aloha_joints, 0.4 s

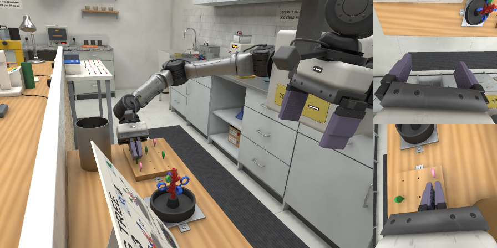R joints 74 46 -91 87 -56 51 -69, 565 -162 904, 0 74 -67, 100 0 0, 5. L joints 101 68 -73 129 -76 101 54, 388 296 1159, 16 -7 -99, -16 -99 4, 94. Torso joints 318. Camera 728 566 1306, -39 -85 -37, -92 40 4
[1.766, 1.188, -1.276, 2.243, -1.318, 1.759, 0.936, 1.00, 1.296, 0.802, -1.591, 1.525, -0.972, 0.881, -1.197, 0.06, 0.318]

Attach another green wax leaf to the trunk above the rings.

[1.766, 1.189, -1.276, 2.243, -1.319, 1.760, 0.934, 1.00, 1.432, 0.754, -1.658, 1.647, -1.083, 0.945, -1.037, 0.06, 0.318]
